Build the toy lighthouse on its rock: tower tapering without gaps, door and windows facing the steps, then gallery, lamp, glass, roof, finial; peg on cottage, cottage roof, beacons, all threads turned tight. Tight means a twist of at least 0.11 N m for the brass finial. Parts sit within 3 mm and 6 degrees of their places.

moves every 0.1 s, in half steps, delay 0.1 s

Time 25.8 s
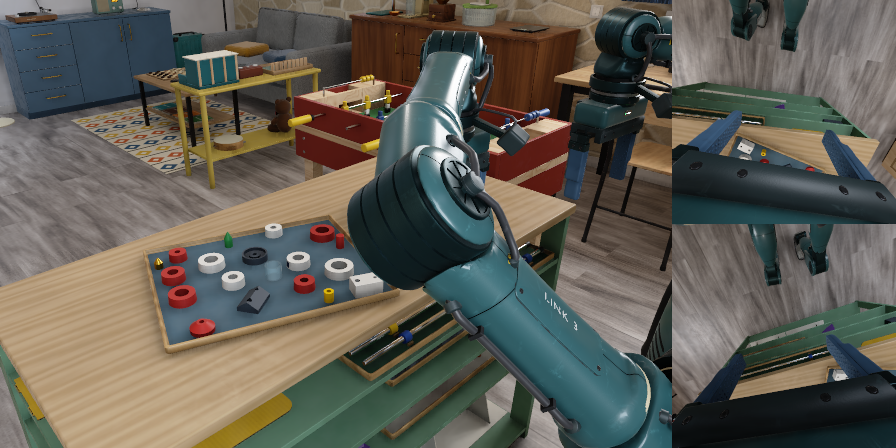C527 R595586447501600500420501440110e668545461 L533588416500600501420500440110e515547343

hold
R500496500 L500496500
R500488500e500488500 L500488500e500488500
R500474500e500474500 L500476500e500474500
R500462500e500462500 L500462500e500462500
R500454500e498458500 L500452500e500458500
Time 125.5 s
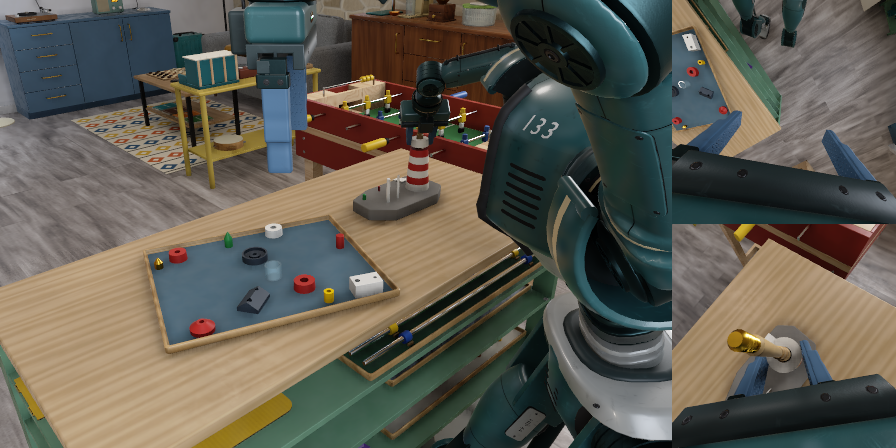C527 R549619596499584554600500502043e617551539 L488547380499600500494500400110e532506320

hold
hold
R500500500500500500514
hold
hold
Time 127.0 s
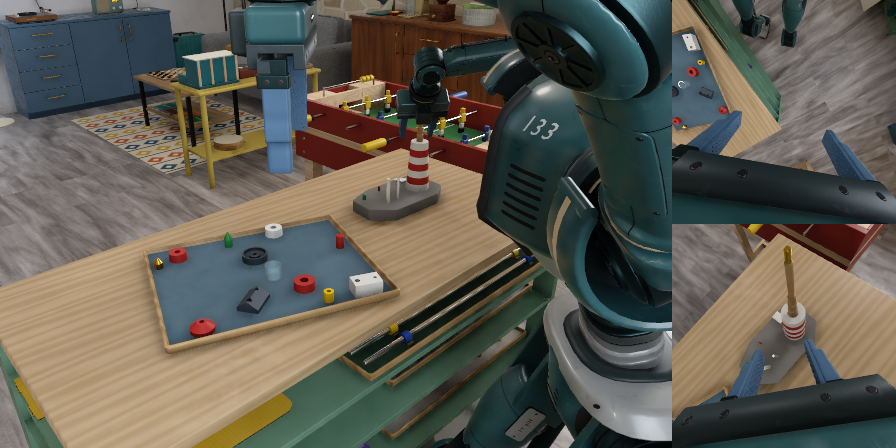C527 R542608576496584554600500507054e619550538 L488547380499600500494500400110e532506320

R439528408500490500500e439512535
R441528408500490500500e425518535
R441528408500490500500e415524536
R438528410500488500500
R439528408498488500500
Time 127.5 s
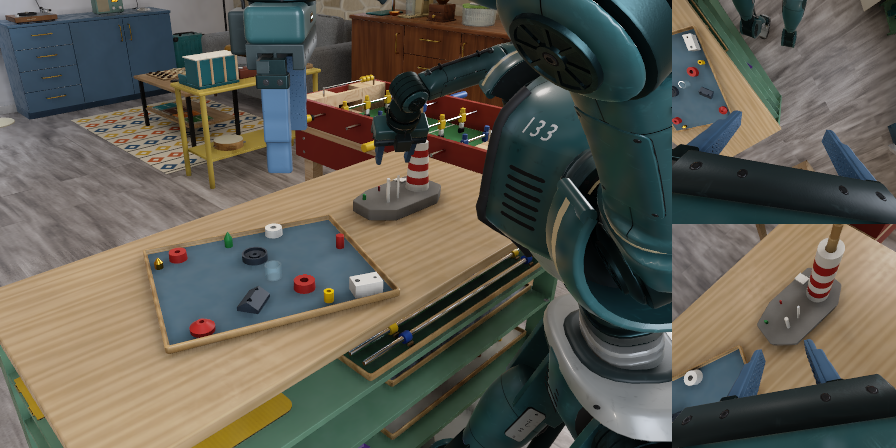C527 R527616552491584554599500516054e601554546 L488547380499600500494500400110e532506320

R441530408498490500500
R441528408500490500500
R438528410500488500500
R439528408500488500500
R441528408500490500500
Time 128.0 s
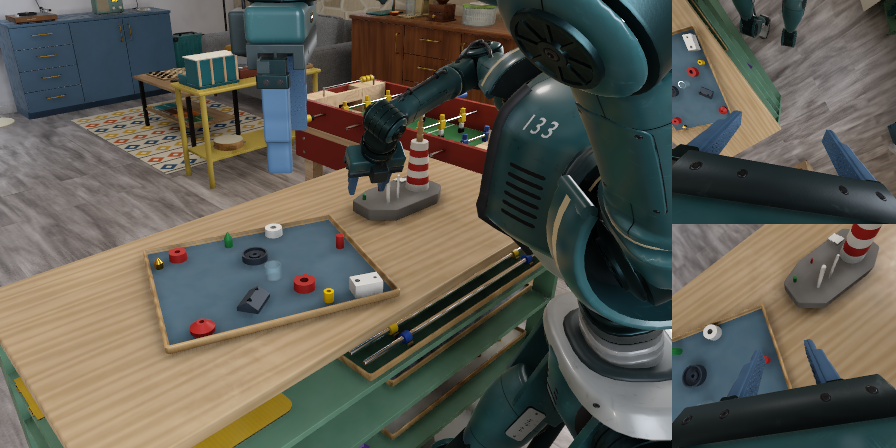C527 R511623527486584553597500526054e571563550 L488547380499600500494500400110e532506320

R441528408500490500500
R439528408500490502500e386536456
R439530408498488502500
R438530410498488500500
R442538410500488500500
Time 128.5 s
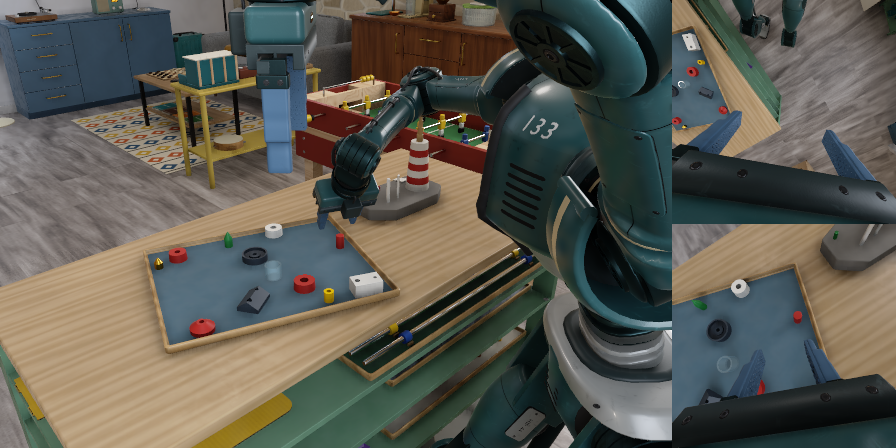C527 R495631503481584551594500535054e541574541 L488547380499600500494500400110e532506320

R446544415500490500500
R458544432500492500500
R470536452498492500500
R485520474
hold
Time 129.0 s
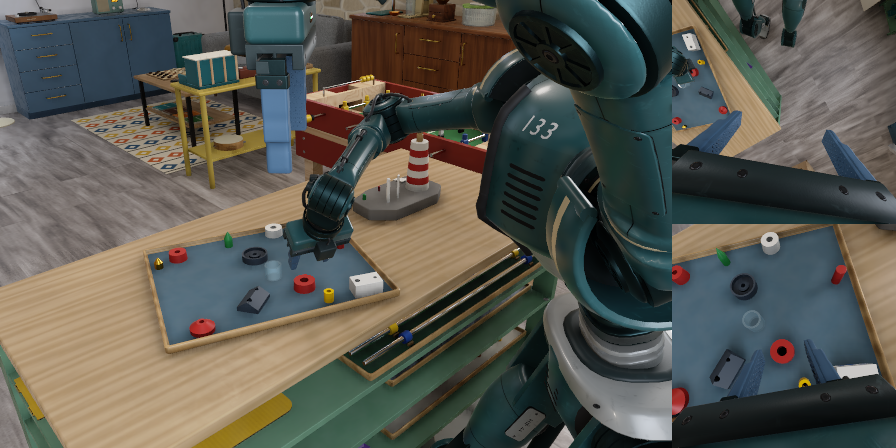C527 R483641484478584550591499542054e524583525 L488547380499600500494500400110e532506320

R500500500500500502500
hold
hold
R494524513
R489548523
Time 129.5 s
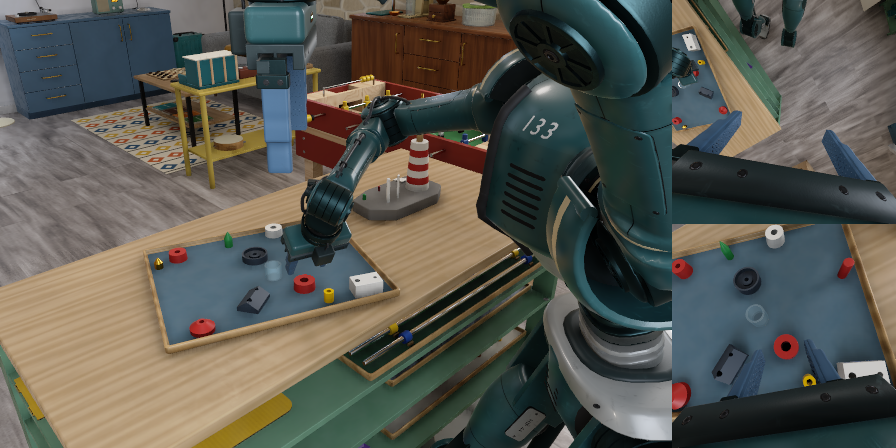C527 R483642482476584549590500543054e524584525 L488547380499600500494500400110e532506320

R492558519
R497550508
R500532502
R500512500
hold
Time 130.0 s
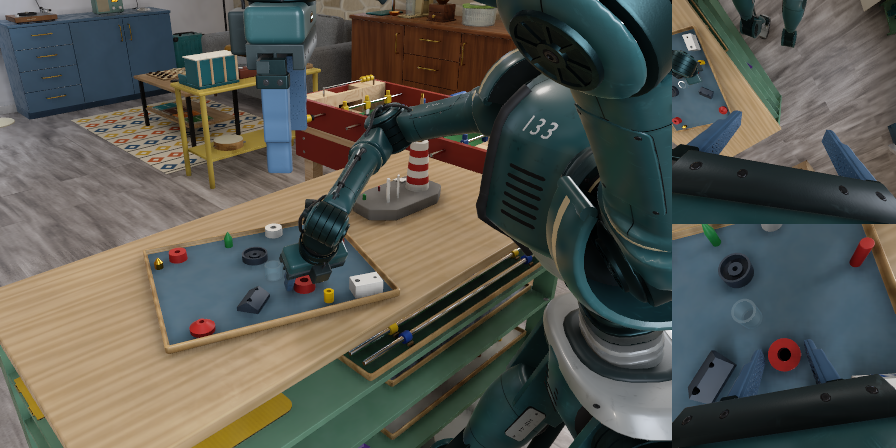C527 R481653486477584549590500543054e526588525 L488547380499600500494500400110e532506320

R500498500500500500460
R500500500500500500460
R500500500500500500460
R500500500500500500460
R500500500500500500490
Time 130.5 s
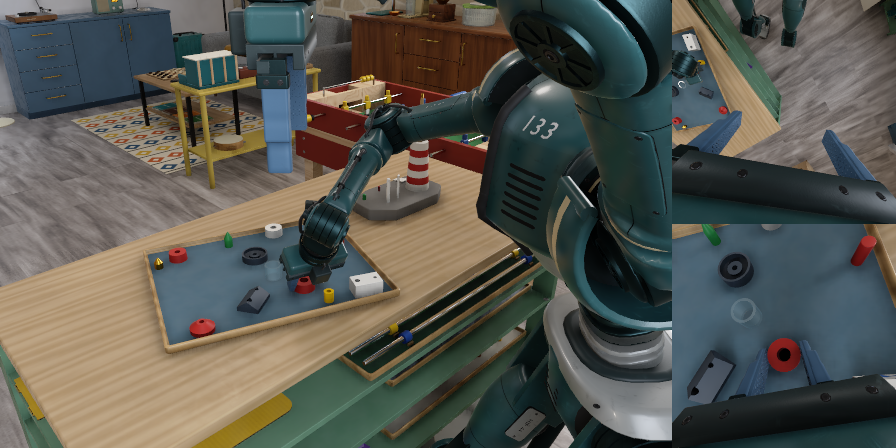C527 R481653486476584549590500543042e526588525 L488547380499600500494500400110e532506320

R500500500500500500490
R500500500500500500490
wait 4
R500468500
R500434500
R500406500
R503396504e494440517
